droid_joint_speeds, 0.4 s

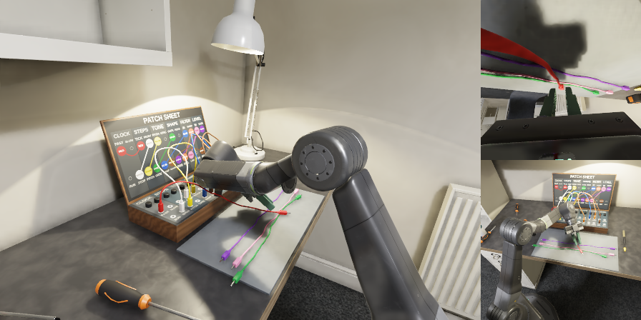R joints -13 47 58 -34 106 -50, 606 -54 786, -33 -63 -70, 89 -46 0, 17. Torso joints 135. Camera 66 427 1183, 78 -52 -33, -54 -84 5

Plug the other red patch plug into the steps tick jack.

[0.03, -0.12, 0.25, -0.10, -0.22, -0.09, 0.85, 0.000]
